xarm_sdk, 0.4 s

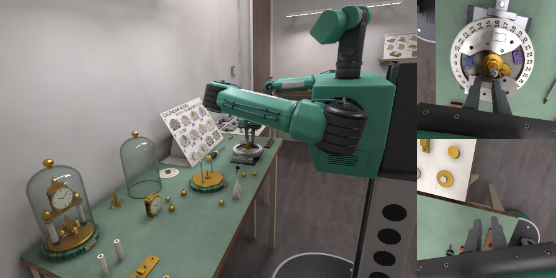R 427 -523 955, 0 0 -100, -91 -42 0, 16. L 449 -217 929, 0 0 -100, 100 0 0, 19. Base. Camera 108 936 1383, 42 -84 -34, -90 -43 -7
right.set_servo_cartesian([426.7, -522.8, 955.0, 179.9, 0.0, -65.3])
right.set_gripper_position(127)
left.set_servo_cartesian([448.5, -217.3, 929.3, -179.7, 0.0, 90.1])
left.set_gripper_position(148)
base.move(0.0, 0.0, 0.0)

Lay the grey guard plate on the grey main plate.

right.set_servo_cartesian([426.8, -522.7, 955.0, 179.9, -0.1, -65.3])
left.set_servo_cartesian([446.7, -212.1, 924.8, -179.7, 0.0, 90.1])
left.set_gripper_position(0)
base.move(0.1, 0.1, 0.0)
